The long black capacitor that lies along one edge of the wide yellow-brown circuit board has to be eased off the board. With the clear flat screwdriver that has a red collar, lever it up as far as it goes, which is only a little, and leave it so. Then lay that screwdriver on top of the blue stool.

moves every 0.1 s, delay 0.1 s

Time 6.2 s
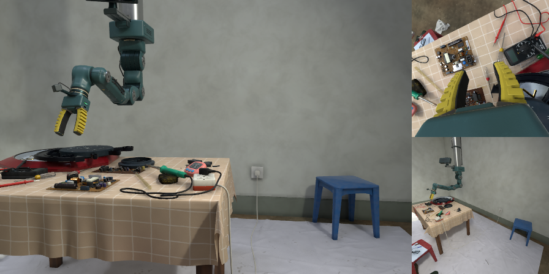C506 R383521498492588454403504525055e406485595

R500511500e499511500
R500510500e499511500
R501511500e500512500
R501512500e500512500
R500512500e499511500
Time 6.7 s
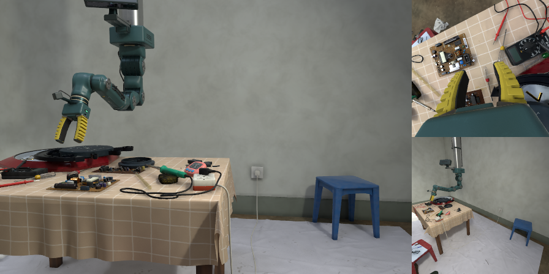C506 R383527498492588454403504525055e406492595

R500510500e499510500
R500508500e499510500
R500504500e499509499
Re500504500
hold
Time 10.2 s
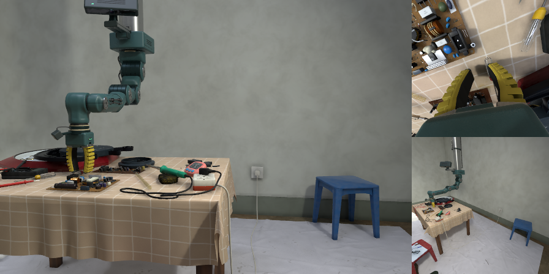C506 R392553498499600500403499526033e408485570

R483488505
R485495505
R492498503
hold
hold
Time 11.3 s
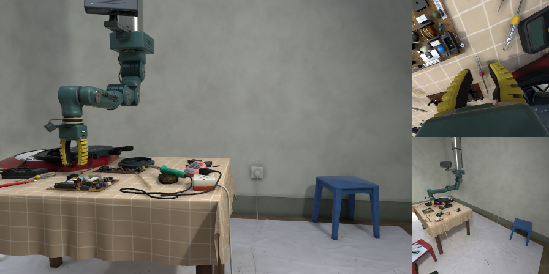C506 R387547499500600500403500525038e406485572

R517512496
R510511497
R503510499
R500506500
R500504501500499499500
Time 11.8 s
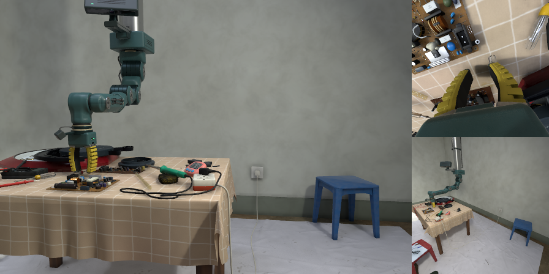C506 R395553497500600500403500525037e409485570

R501504500
R502504500
R503503500
R503503500
R503503500
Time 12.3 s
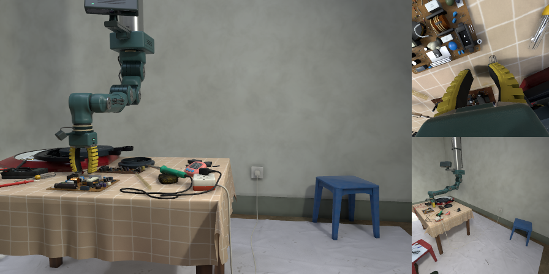C506 R396553497500600500403500524037e409485570

R503503500
R502503500500500500500
R502502500
hold
R499500501
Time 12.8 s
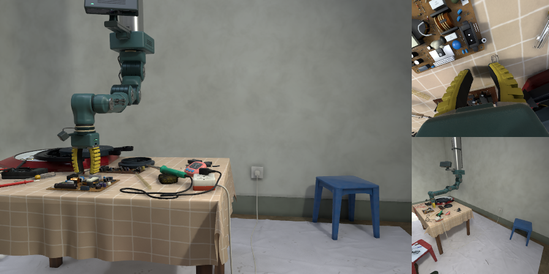C506 R398554497500600500403500524037e410485570

R494492502
R489484503
R483485504
R481493505
R486498504
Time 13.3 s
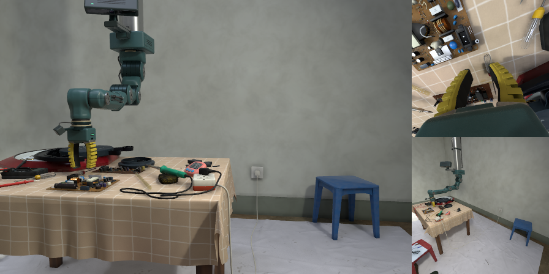C506 R393549498500600500403500524038e408485571

R494499502
R499499500
hold
R499500500
hold
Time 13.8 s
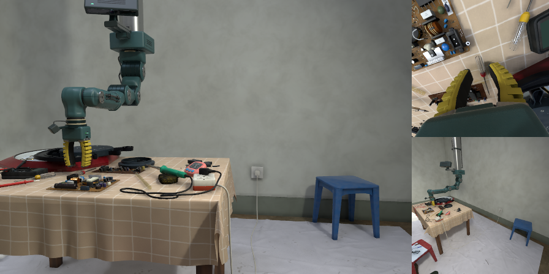C506 R389548499500600500403500524038e406485572

hold
hold
R500509500500500500487
R499518499
R499519500
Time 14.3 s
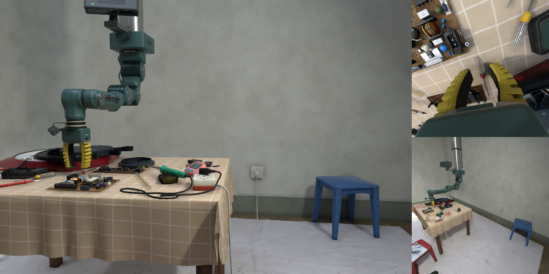C506 R389551499500600500403500524035e406485571

R499514499
R500508500
R500503500
hold
R500500500500500500492
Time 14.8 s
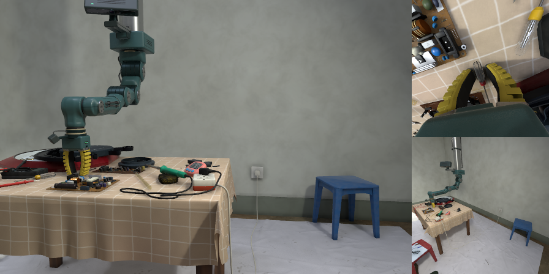C506 R389556499500600500403500524026e406487571

hold
R500501500
hold
hold
R500501500
R500502500
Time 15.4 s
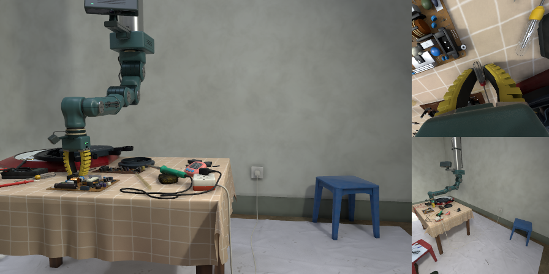C506 R389556499500600500403500524019e406487571

R500502500
hold
R500502500500500500490
hold
R501502500500500500491
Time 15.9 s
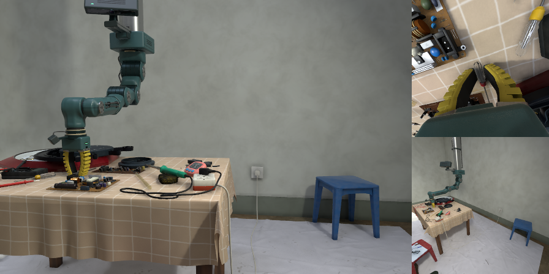C506 R389557499500600500403500524016e406487571

hold
R501502500
hold
hold
R500488497500501500500
R498474493499503500500
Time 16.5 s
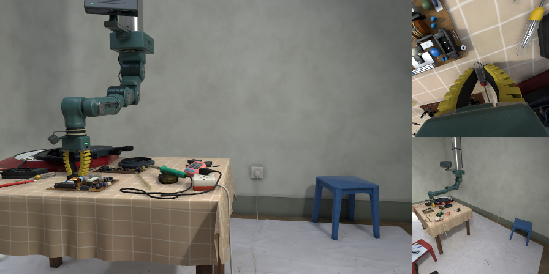C506 R389556499500600500403500524014e406487571

R494470488496509499500
R492477489494516498500
R491486491492521497500
R491494492491523496500
R490499492490524495500
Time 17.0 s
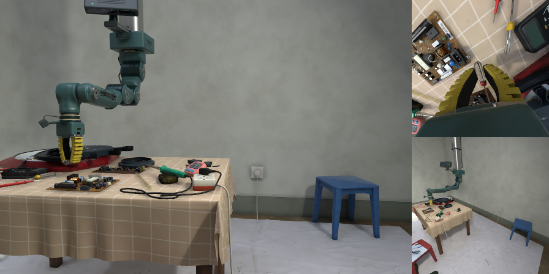C506 R385544493502599489413507549014e404484571

R490499492490524494500
R491498492491524494500
R491498491491524494500
R490499491490524495500
R490499492490524496500
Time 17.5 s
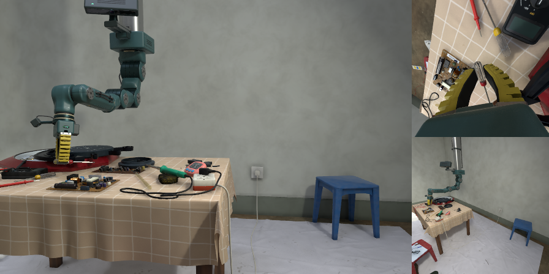C506 R380544489503595470446527579014e402489577

R490499493489524497500
R490498491488524499500
R490499492488524501500
R490499492488523503500
R489500492488523504500
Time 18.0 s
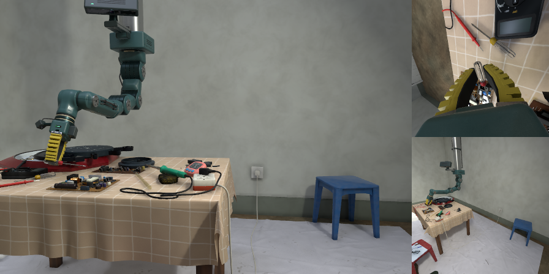C506 R374543484488587452486546588014e403496583

R488501492488523505500
R488502492489523508500
R489504492490522509500
R493503493492517509500
R495502495495512507500
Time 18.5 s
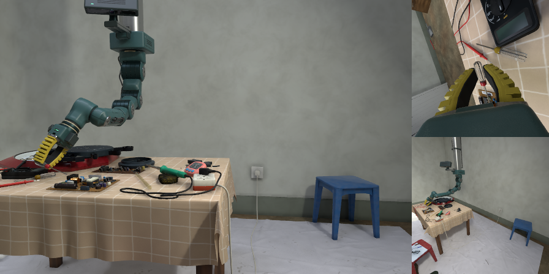C506 R368544480457573448514563576014e407501583

R497502498497507504500
R497501499499503502500
hold
hold
hold
hold
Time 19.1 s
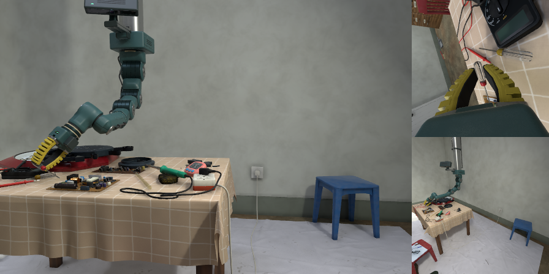C506 R367544479448569449517566573014e408502581

hold
R500503490
R500506481
R501506481
R502508488
R503510495
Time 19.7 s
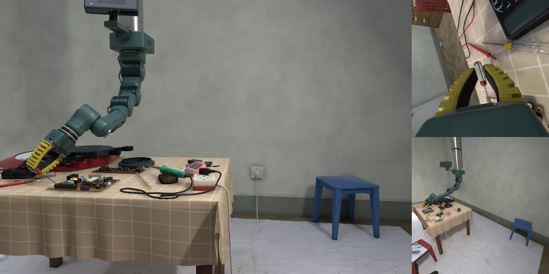C506 R367547472448569450517566573014e408497575

R504507497
R504503497
R504503498
R503502498
R502501498
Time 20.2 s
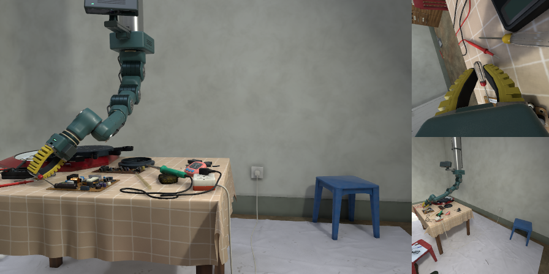C506 R369550471448569449517567573014e409496572

R501500497
R501499497
R500499497
R500500498500501500500
R500498498500501501500
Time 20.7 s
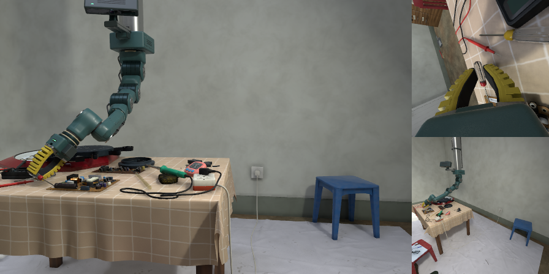C506 R369550469448569450517566573014e409494570

R501496499501500502500
R502494499502500503500
R502493499502500504500
R502492499502500504500
R501493500502500504500
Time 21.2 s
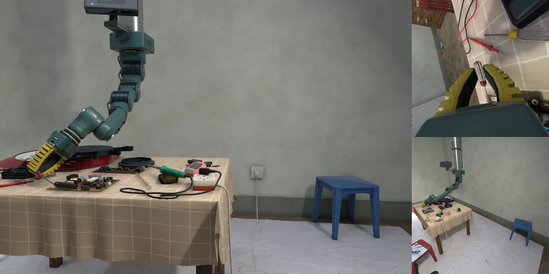C506 R370547469444567452514565574014e410492568

R501494499502500504500
R501495499502500503500
Re502500499
hold
R499500501
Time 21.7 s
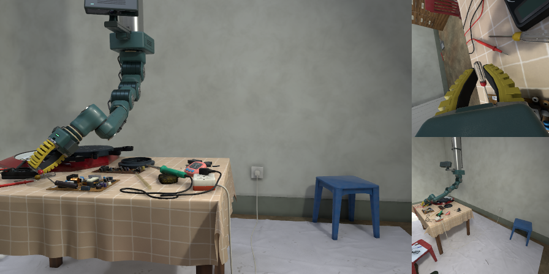C506 R370545468441566454511564577014e411491567

R497500501
R494500502
R492498504499500499500
R493489510498500495500
R496479518498499491500e495518526
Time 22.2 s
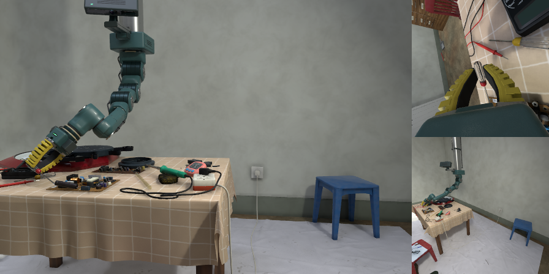C506 R368544470442566453512564576014e410493569

R506478529502496489500
R517484537505493488500
R524489541507491488500
R526491542508491489500
R527492541508491489500
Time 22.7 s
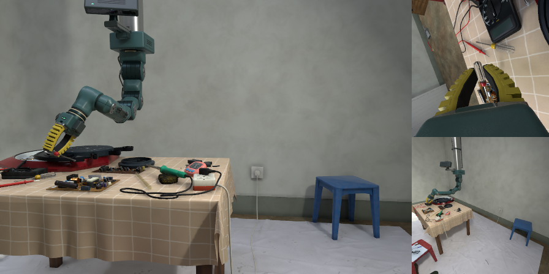C506 R375534488462579451515557580014e409502586

R527493541508490489500
R526493541508490489500
R524493538507491489500
R519495529505493491500
R514497520504495494500
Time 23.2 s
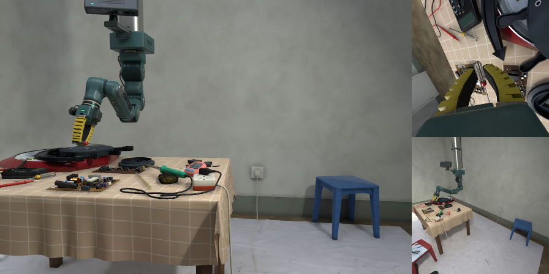C506 R388530510486589456511545589014e409505602

R507498510502497497500
R502499503
hold
hold
B500500501
B500501503
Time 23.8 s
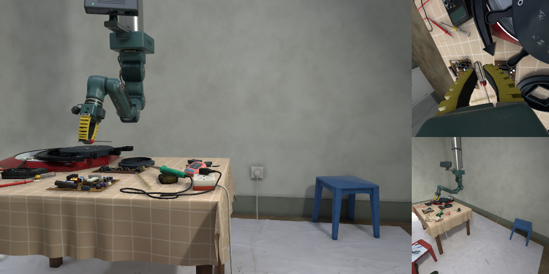C506 R391529514492590458509543590014e409506606

B500502506
B500503510
B500505514
B500506517
B500507521
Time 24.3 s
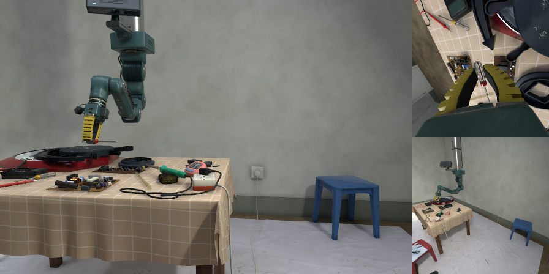C506 R396529513493590458506543590014e411506605

B501509524
B501511527
B501513530
B501514534
B502516537
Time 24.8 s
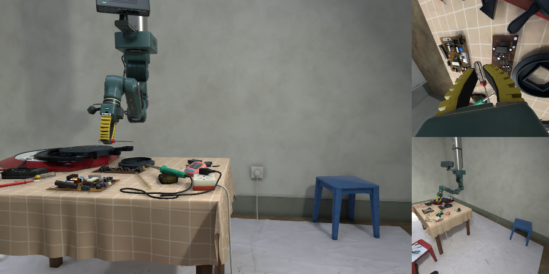C506 R413529511497590457498543590014e419506605

B503519540
B504522542
B505524545
B507526548
B509529551
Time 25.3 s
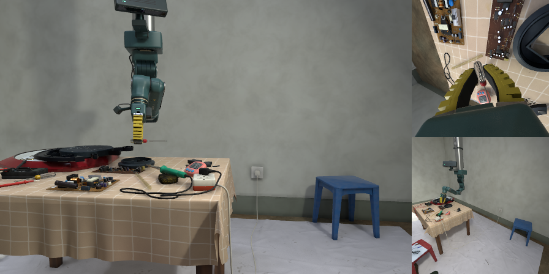C506 R443529510503590457483543589014e434506604

B510532554
R502500501501499499500 B513535556
B516538558
R500500498500500500500 B519540560
R501500500 B523541562
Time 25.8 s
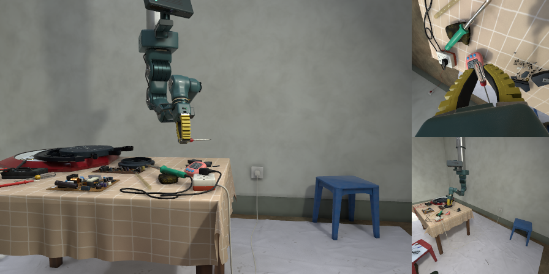C506 R486529514513590459465542583014e459506603

B526543564
B530545566
B535547568
B539547569
B543547570
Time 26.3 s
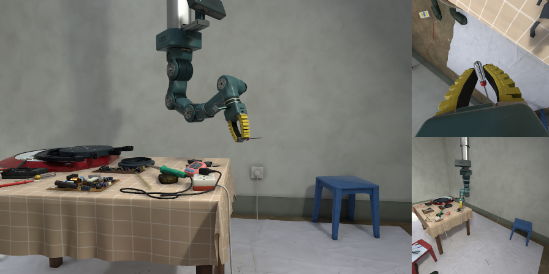C506 R541529522522590464445542572014e493506602

B547546571
B552545573
B555544574
B559541574
B563538574
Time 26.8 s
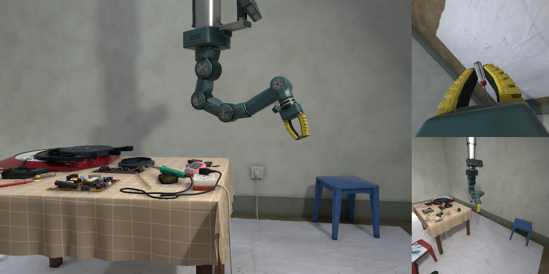C506 R603529539531590471428543555014e534506602

B566536575
B568532575
B570527575
B571523575
B572520575
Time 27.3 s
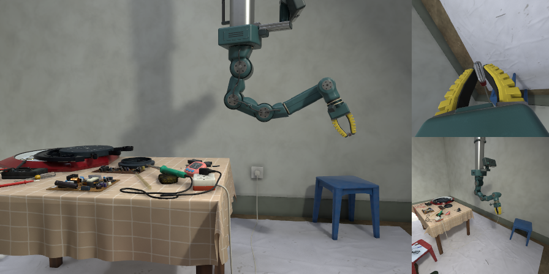C506 R662529562538590481415542532014e577506603

B572515574
B571510574
B570506573
B568502572
B566498571
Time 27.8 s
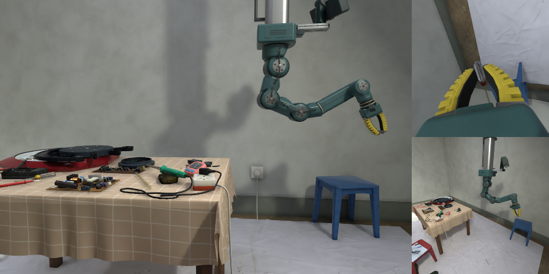C506 R710529588542590493410542507014e618506604

B563495570
B559492568
B555489566
B552487565
B548486563
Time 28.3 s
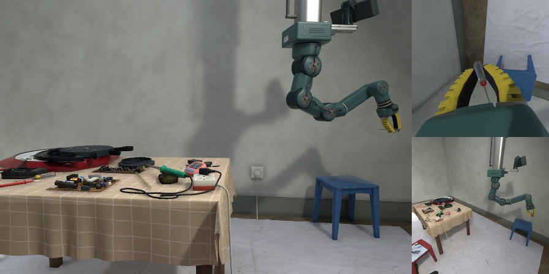C506 R744529615542590504411542482014e650506605

B544485561
B540484559
B536483557
B532483555
B528483552
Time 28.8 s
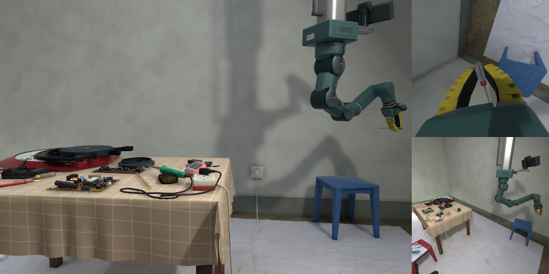C506 R761529638540590514418542462014e672506607

B525484549
B522485547
B519485544
B517487541
B515488538
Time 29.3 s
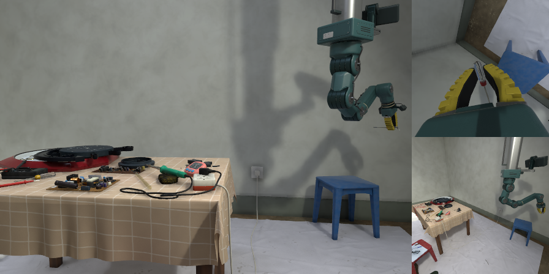C506 R766529655537590521426542448014e685506609

B512488535
B510490532
B508492529
B507493525
B506494522
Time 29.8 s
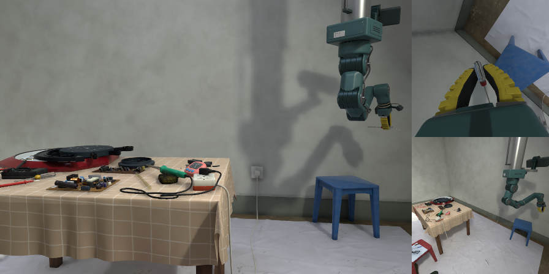C506 R766529667534590526434542438014e691506610

B504494519
B503495515
B503497512
B502498509
B501499505
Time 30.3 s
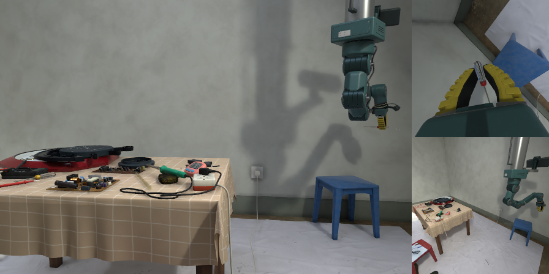C506 R764529672532590528438542434014e693506610

hold
hold
R493513502499498501500
R487528503498495501500
R481540504498493501500
